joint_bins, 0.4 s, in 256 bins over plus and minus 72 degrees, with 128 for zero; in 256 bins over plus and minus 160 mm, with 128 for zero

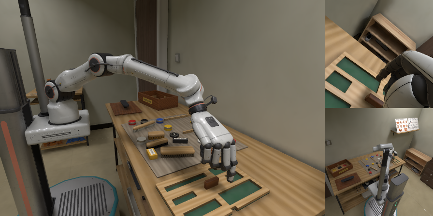R joints 49 60 46 -45 54 39, 573 -688 80, 0 -2 -100, 7 -100 2, 60, tips 21 13 180, 29 125 182, 7 63 143, -14 57 94, -31 55 85. Torso joints 478. Base. Camera 203 -1056 440, 40 87 -29, 91 -41 1

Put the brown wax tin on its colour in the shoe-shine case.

128 128 128 128 128 128 186 127 121 126 125 136 126 128 128 116 128 128 128 128 128 128 128 128 128 128
